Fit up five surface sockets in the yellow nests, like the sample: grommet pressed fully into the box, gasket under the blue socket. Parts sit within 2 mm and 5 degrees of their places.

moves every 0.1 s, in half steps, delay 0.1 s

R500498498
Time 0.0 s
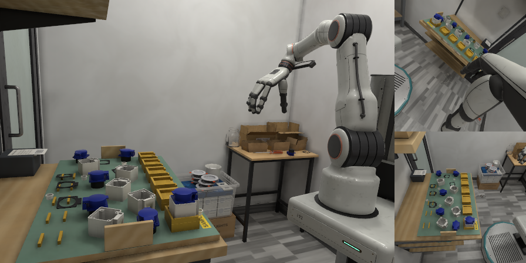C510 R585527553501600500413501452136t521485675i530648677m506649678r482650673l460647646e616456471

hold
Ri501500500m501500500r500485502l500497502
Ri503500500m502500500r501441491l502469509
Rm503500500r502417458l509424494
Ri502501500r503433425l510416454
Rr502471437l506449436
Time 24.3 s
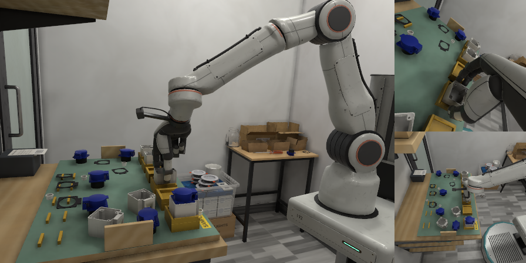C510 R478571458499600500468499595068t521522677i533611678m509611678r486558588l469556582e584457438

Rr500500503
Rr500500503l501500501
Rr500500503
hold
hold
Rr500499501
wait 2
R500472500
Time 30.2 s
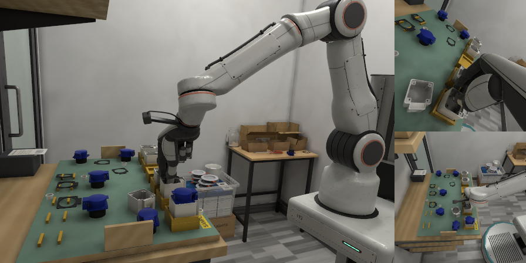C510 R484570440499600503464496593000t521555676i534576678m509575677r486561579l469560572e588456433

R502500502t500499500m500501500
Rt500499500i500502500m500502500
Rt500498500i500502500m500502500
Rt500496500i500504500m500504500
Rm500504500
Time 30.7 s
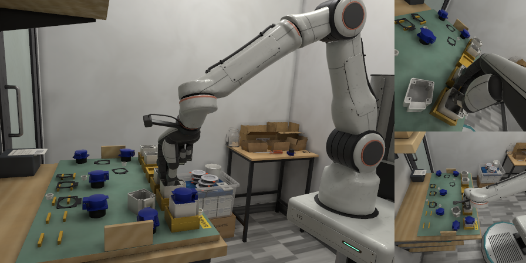C510 R484571440498600503464496593006t521551676i534579678m509578677r486561579l469560572e588456433

Rt500500499m500504500
Rt500501500m500505501
hold
hold
Rm501505502r501500500l499500500
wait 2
R500490502m500505502r499500500l501500500
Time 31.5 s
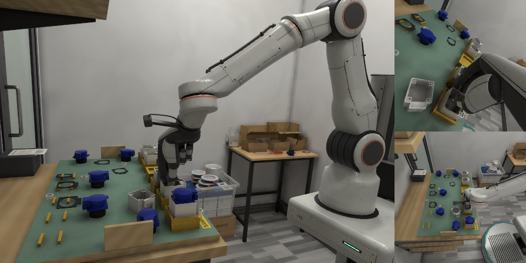C510 R484571440498600504464496593008t521551676i534581678m509580677r487561579l468560572e588456433

R500476502
R492466494498490500500
R483464480498478500500i500501500m500499500r500500501l501500501
R469478465498468498500t500494500i500508500m500505499r500498506l501497504
R456498449498464498500t500488500i500513500m500511499r500498505l502496506
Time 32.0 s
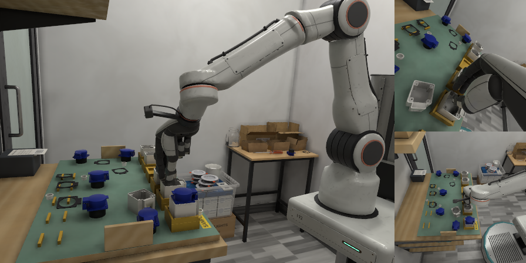C510 R482565438498600503457496590011t521551676i534582678m509584678r486561580l468560572e591455434

R450510445496464500500t500483500i500517500m500516500r500498509l501498505
R454514449496464500500t500482500i500517500m500517500
R463514459496474500500t500477500i500517500m500517500r500499507l500500502
R471508469498486502500t500483500i500515500m500515500r500500503l500500502
R483504482498494502500t500490500r500500502l500500502
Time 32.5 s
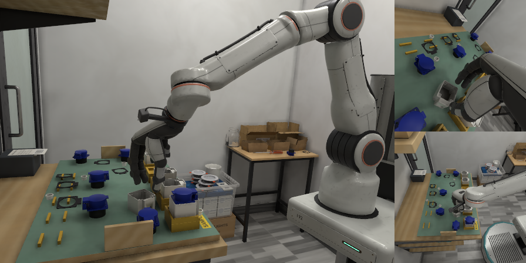C510 R470567424500600501430499572065t521523676i534609678m509609678r486558592l469556579e584458431

Rr500499501l501500502
Rr500499501l501500502
Rl500500503
Rt500501500
R502508500l500500502
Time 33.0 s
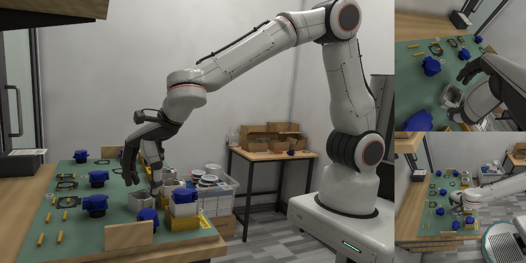C510 R468567423499600500429499571077t521517676i534615678m509615678r486557594l470556583e584458431

R502522500l501499501
R502534500
R502534502t500501500i500499500m500499500
R504524502t500505500i500495500m500495500
R502510500
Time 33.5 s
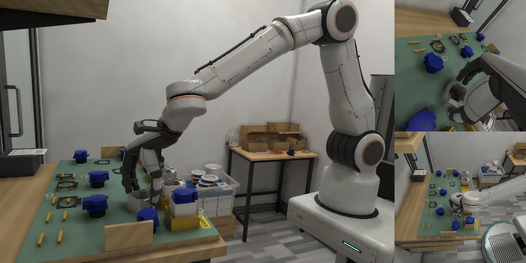C510 R468574423499600500429499571076t521518676i534615678m509615678r486557594l470555585e581459430

R502502500t500505500i500495500m500495500
Rt500504500i500495500m500495500
Rt500504500i500495500m500495500
Rt500501500i500499500m499500500
Rt501508499i500498499m499498499r500501498l500501498
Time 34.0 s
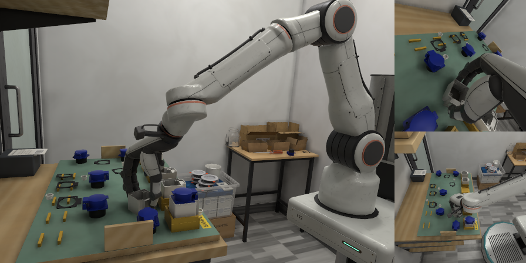C510 R468575422499600500429499571064t521522677i534608678m509608678r486557594l470555585e581460430

R502480502t501515498i499495499m500495498r500500496l501500496
R502454502t501518498i499492499m500492498r500500496l501501496
R500428508500494492500t501516498r500500496l501501496
R498412516497486478500t501517498i499490499m500491498r500500496l501501496
R495424530493480470500r500500496
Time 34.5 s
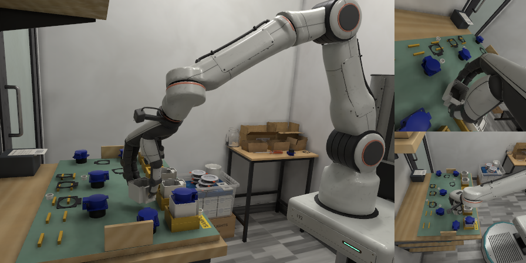C510 R469562424506600500426505567062t522525676i533608678m509608677r486557588l470557579e584458432

R495448542489472466500r499501496l500501497
R498472556485466468500r499501496l500501497
R498486572479460473500
R500494582477456481500r500501497l500501497
R503498588478454491500
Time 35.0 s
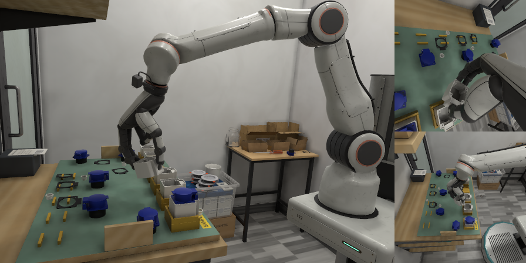C510 R469554438532594494415532542062t521524677i533608678m509608677r486557583l470558575e580459438

R507498590478454499500
R511498590480456509500r499502499l500501499
R511496592483454519500
R513498588487456526500
R515498586493460534500r500502499
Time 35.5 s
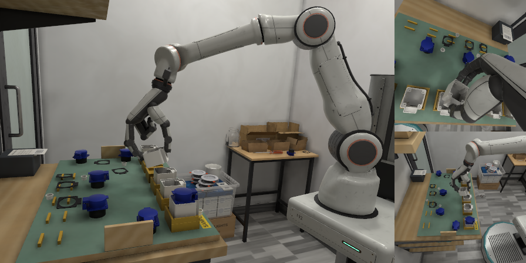C510 R470554461531595492405531495062t521524677i533608678m509608677r485560580l469560572e579460449

R516506582499464538500
R516526574505470538500
R516544562509478534500
R511552536509488522500
R504542514
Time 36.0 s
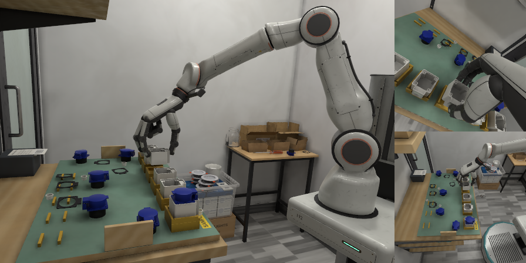C510 R472562481500600500406500467062t521524677i533607678m509608677r486561579l469560572e586458456

R502524502502498502500
R502506500
hold
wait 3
R502496498
R502496496t500518498
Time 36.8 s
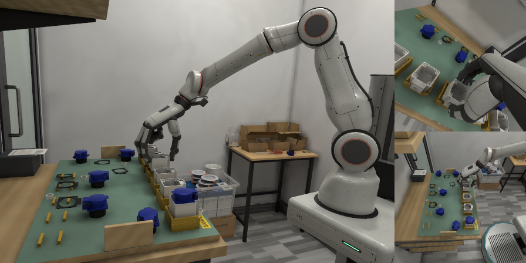C510 R472566482499600501406500466062t521524677i533607678m509608677r486561579l469560572e586458457

hold
hold
hold
R498504500
R496510498498502498500
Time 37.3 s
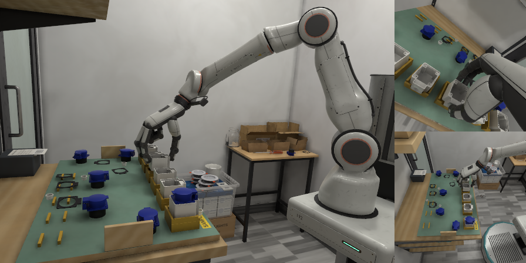C510 R472565481499600501406500466062t521524677i533607678m509608677r486561579l469560572e586458457

R498518498
R500520500t501513498i500494499m500494499
R502514500t500504500i500498500m500498500
R502508498t500501500i500501500m500501500
R502502498t500499500i500502500m500501500
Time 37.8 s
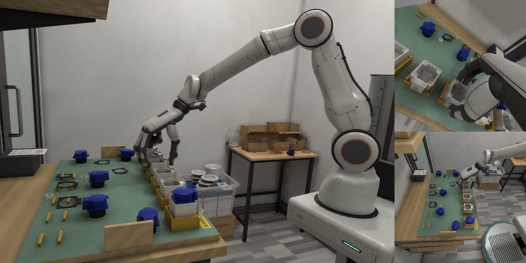C510 R471570481500600500406500467064t520523677i534608678m509608678r486561579l469560572e583459458

Rt500499500i500502500m500502500
Rt500498500i500502500m500502500
Rt500494500i500505500m500506500r500499502l500499502
Rt501495500m500505500r500500505
Rt501497500r500498505l501497507
Rt501500500r500497509l502496506
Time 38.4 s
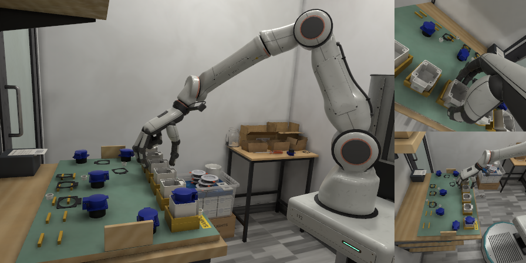C510 R471570481500600500406500467076t521517677i534614678m509615678r486560583l468559574e583459458

Rl501498507
Rr500501505l501499505
Rr500500503l500501504
Rr500500502l500500502
Rr500499502
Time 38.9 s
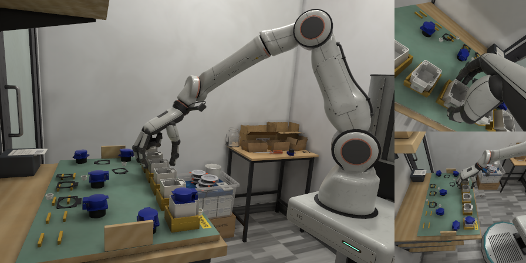C510 R471570481500600500406500467076t521518677i534614678m509615678r486558592l469556584e583459458

R502488500
R502472500
R502462500
R502464500
R502476498
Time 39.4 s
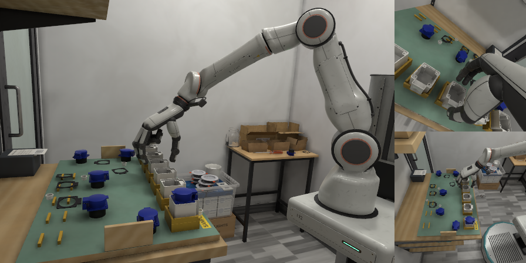C510 R471565481500600500406500467076t521518677i534614678m509615678r486557594l469555584e586458457

hold
hold
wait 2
Ri500501500
Rt500496500i498507501m499491497
Rt500485501i495518502m498470482
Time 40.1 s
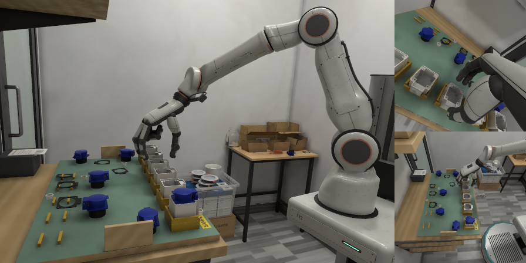C510 R471563481500600500406500467076t521518677i534614678m509615678r486557594l469555584e586458456

Rt500474500i492527500m498453456
Rt500473498i491524497m500463444
Rt500483497i493513496m501481457
Rm501495475
Rm501498488
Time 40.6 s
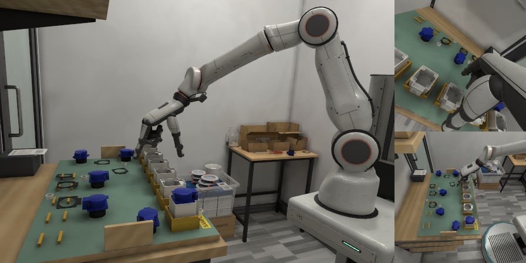C510 R471563481500600500406500467097t521486676i522645677m508563614r486557594l469555584e586458456

hold
hold
R492488488t500510502i499498500
R481482475t500516502i499492500
R469488455500504500500t500515501i500493499
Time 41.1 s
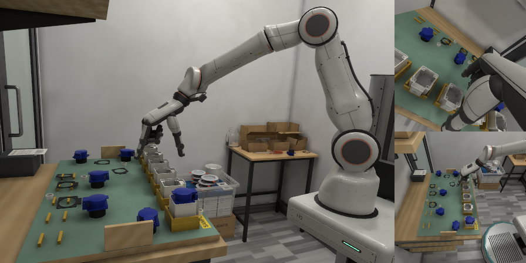C510 R470561480500600499406500467088t521491676i521637679m509562606r486557594l469555584e585458456

R458500437498506500500t500510500i500494499
R450508429498508500500t500510499i500493499
R446512428498510500500t500511500i500489500
R446512426496510500500t500511500i500490500
R448512426494510502500t500511500i500489500
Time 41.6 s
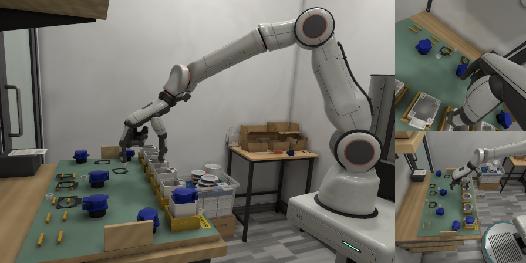C510 R459562465501600498404501473063t521509677i521625678m509562606r486557594l469555584e580460453

R448510428494512502500t500509496i500489495
R446510428496512502500t500508492i500489489
R446512428496512502500t501509485i502489481
R448514426496512502500t501507487i503489484
R450518429496510502500t500504491i502490491
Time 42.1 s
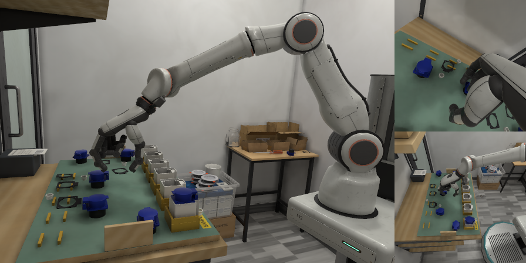C510 R444566444502600494401501483036t522526668i522605666m509562606r486557594l469555584e570465447

R454524437496510502500t501507492i501490497
R465536451496508502500t502512495i501494500
R477542467498506502500i501495500
R489540482t501506499i500496500
R496534492
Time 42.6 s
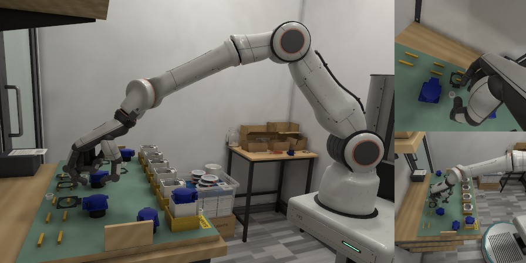C510 R432575429502600491400501491014t524541655i525591657m509561605r486557594l469555584e559473442

R500518500
R502504502t500501500
hold
Rt500498500
Rt500501499i501497499m500500499r500500499
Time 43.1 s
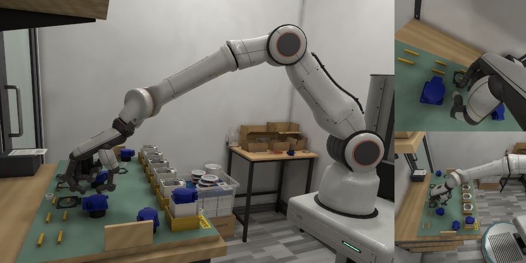C510 R432579428501600491400500491012t524542655i525589657m509561605r486557594l469555584e558473442

Rt500502500i500499500m500501500r500499500
Rr500500501
Ri500501500r500500501
Ri500501500
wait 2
R504516500
R504530500t500503500i500497500
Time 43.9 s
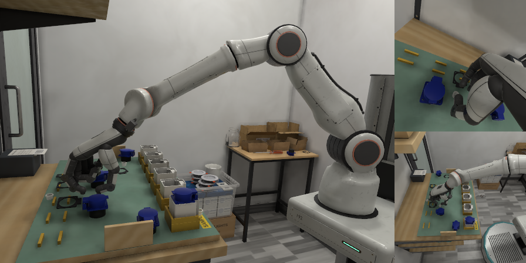C510 R432579428500600491400500491010t524544655i525590657m509562605r486557594l469555584e558474442

R502526500t500505500i500495500
R500504500500500502500i500495500
Rt500503500i501495500
Rt500502500i501495500
Rt500502500i501495500
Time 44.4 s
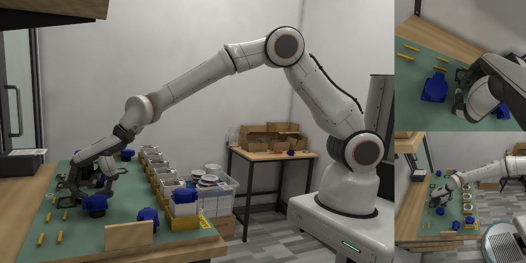C510 R432584428500600490400499491003t525549655i525584657m509562605r486557594l469555584e557475442

Rt500500499i500498499r500500499l501500500
Rt500502497i500497497m500500497r500500497l501501498
Rt501505496i501495496m500499495r500500496l501501496
Rt501505497m500500495r500500496
Rt501507498i501494498m500500495r500500496l501501496
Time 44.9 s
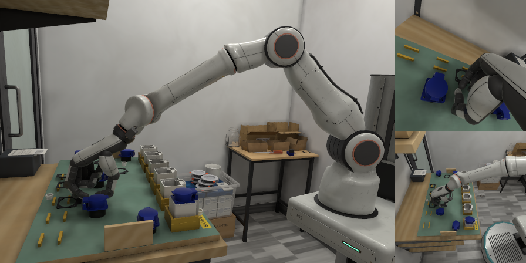C510 R432584428500600490400499491002t525548654i526582656m509562601r486557591l470556581e557475442

Rt500506498m500500496r500500496l501501497
Rm500500496r500501496l501501497
Ri501494497m500500496r500501496l500501497
Rm500500496r499501496l500501497
R502494500m500500496r499501496l500501497
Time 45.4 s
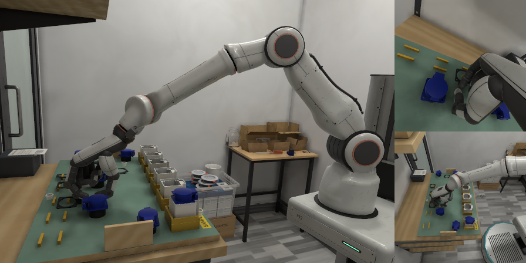C510 R432584428500600490400499491002t524549654i526582657m509562595r486558585l470558577e557474442

R502470500m500501496r499501497l500501497
R502438502496504498500
R500402504486516490500m500502498r500502498
R500386508475530479500
R504392516465544469500
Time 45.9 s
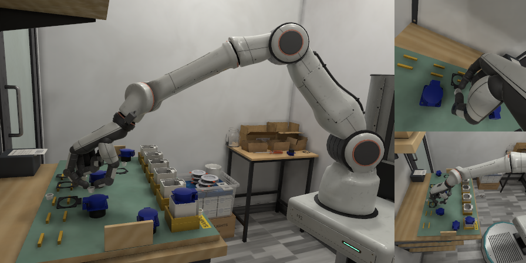C510 R432572428502599486400502496003t524549654i526582657m509563590r486559581l469559573e560472442

R513418526457554461500
R521446535453560457500
R529470543455562457500
R539486549455564457500
R548496555455562457500
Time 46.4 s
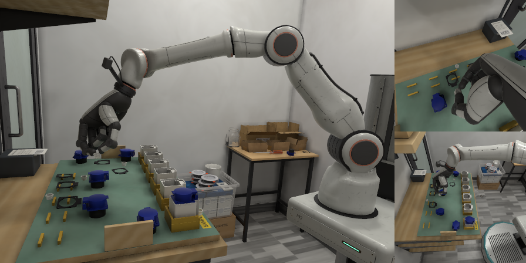C510 R437551435515579441420545540003t524549654i526582657m509564589r486560580l469559572e559473450

R552504556457562457500
R556506558459562455500
R560508558457562453500
R560508556457562453500
R560508554459560451500
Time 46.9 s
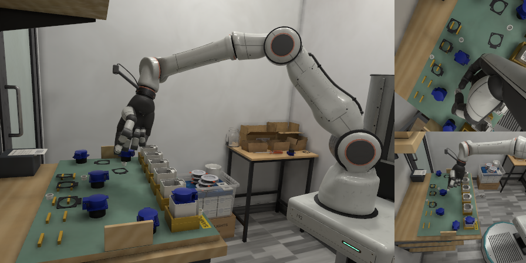C510 R450551448494546411475585546003t524549654i526582657m509564589r486560580l469559572e564471460

R560506552459558451500
R560506550459558451500
R562506550456558449500
R561504548456556447500
R561504548454554447500
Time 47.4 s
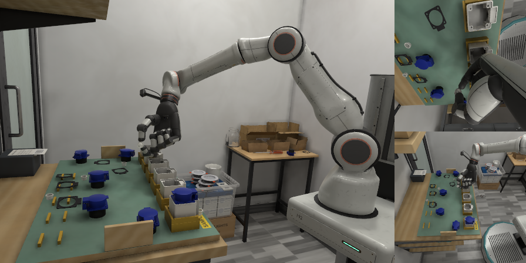C510 R463551463457522413534594507003t524549654i526582657m509564589r486560580l469559572e570469468

R559502546454550449500
R559502546452550447500
R555500544450548447500
R555502546448548446500
R549510543446544448500
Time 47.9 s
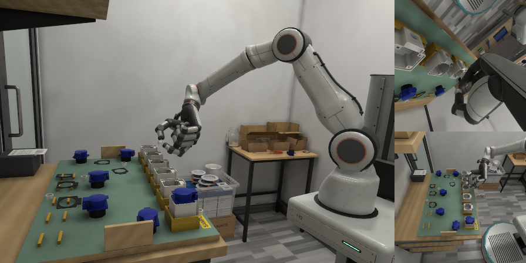C510 R475551475429517432561564453003t524549654i526582657m509564589r486560580l469559572e575469475

R543522535444540450500
R533542525447536452500
R523562519451532455500
R508576508461522467500
R500578500473514481500
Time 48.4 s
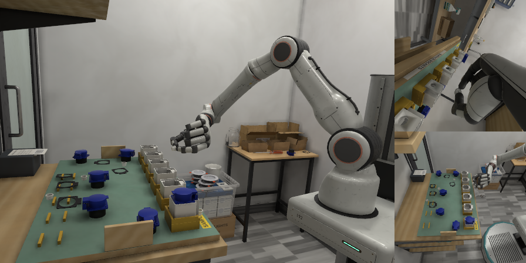C510 R485562486417528452550498413003t524549654i526582657m509564589r486560580l469559572e574477488

R498568496486508490500
R498552496494506496500
R500528498
hold
hold
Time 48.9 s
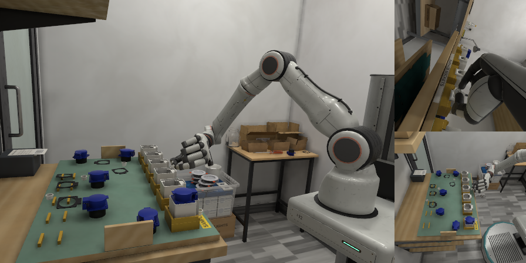C510 R484576486416528454544486411003t524549654i526582657m509564589r486560580l469559572e570484492

R502498498
hold
hold
R500498498
R500500496
Rt501505499i501493496r499501499
